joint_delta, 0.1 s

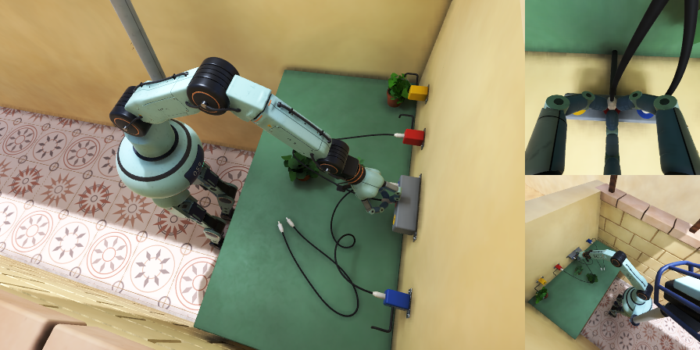R joints 3 51 74 4 4 -68, 786 -44 149, 71 -4 -70, 36 88 31, 12, tips 0 -15 132, 13 7 132, -11 6 132. Torso joints 314. Base. Camera 654 -472 1043, -26 42 -87, 95 28 -15

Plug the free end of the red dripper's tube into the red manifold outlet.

R501504491500505500488t500508495i491492491m503498499 B500500500
